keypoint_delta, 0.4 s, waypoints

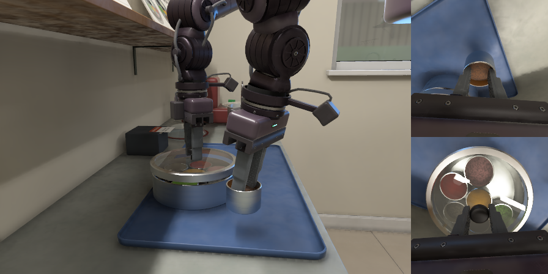R -27 182 602, 0 100 0, 39 0 -92, 31. L 62 182 431, -17 98 12, -61 0 -80, 28. Base. Camera 280, 0 24 97, 100 1 0

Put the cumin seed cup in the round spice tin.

R499493500512499472489499529 L499487500497499497503500504 B500500500
